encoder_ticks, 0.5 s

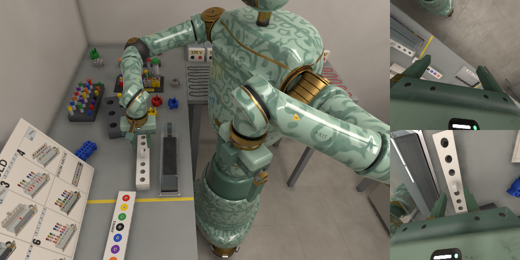R joints 79 18 -84 92 -141 113 -31, 453 -40 102, 0 0 -100, 92 -39 0, 40. L joints 136 70 -108 119 158 -127 95, 356 330 327, 1 0 -100, 0 100 0, 110. Torso joints 401. Base. Camera 619 559 805, -38 -59 -72, -87 50 5
2950,2249,1098,3097,440,3334,1696,40,3599,2842,819,3406,3844,600,3128,110,401,0,0,2048

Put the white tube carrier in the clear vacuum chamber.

2915,2236,1083,3075,419,3295,1713,40,3599,2842,819,3405,3844,601,3127,110,401,0,0,2048
